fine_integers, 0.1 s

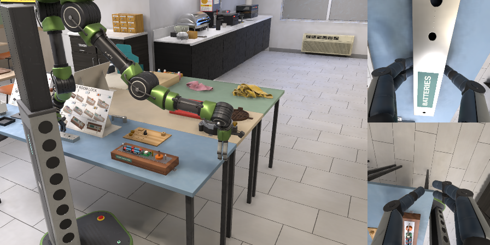R 460 -682 203, 0 0 -100, -79 -61 0, 15, tips 0 -17 145, 12 16 147, -12 15 146. L 49 413 21, 0 0 -100, -89 -45 0, 52, tips 0 35 145, 12 -34 147, -12 -34 146. Base. Camera -400 -1577 902, 54 74 -40, 80 -59 -2
46010,-68238,20255,-28201,13794,-44,1493,0,-1668,14529,1152,1556,14652,-1151,1515,14604,4891,41331,2072,26769,-16398,77,5228,0,3494,14503,1151,-3439,14662,-1152,-3449,14645,0,0,0

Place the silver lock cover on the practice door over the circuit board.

46012,-68247,20255,-28201,13793,-45,1508,0,-1674,14526,1152,1568,14648,-1151,1468,14597,4890,41363,2494,26765,-16398,71,3769,0,1502,14047,1151,-1759,14268,-1152,-1856,14347,16,-10,-3
